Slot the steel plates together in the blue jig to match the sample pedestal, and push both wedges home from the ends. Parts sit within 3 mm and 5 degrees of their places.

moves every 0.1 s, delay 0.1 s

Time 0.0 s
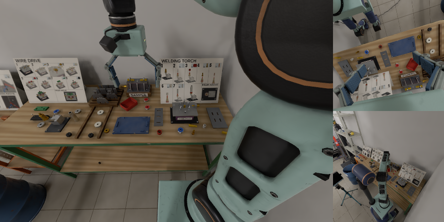C547 R474563342500600500400500502138e525500271

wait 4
Re504500503
hold
Re505500504
hold
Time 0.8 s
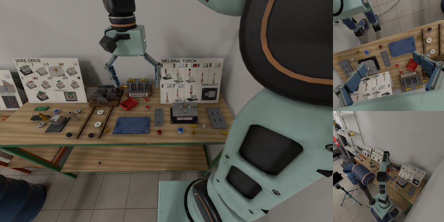C547 R474563342500600500400500502138e526500273

Re504500504
hold
Re505501504
hold
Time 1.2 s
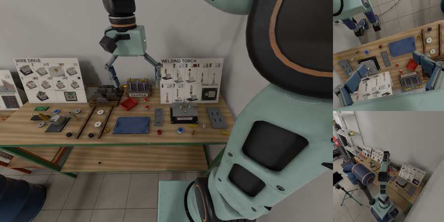C547 R474563342500600500400500502138e528500274

Re505501505
hold
Re507501507
R499501500e509501510
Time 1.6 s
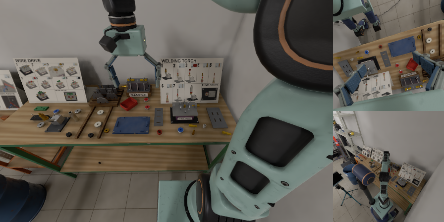C547 R474563342500600500400500502138e531500276

Re510501510
Re510502511
Re512503513
R501500500500500500470e514504516
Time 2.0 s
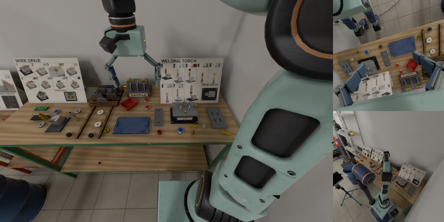C547 R473563342500600500400500502138e536501281

R508503502e512502507
R518508504e508499494
R530514507
R541518510
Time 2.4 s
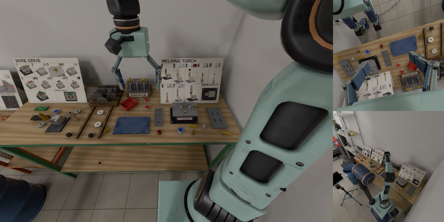C547 R479565344500600500400500502109e540501279

R547520512e504496479
R549521513e513499489
R550521513500500499500e517501494
R551521512e518502497
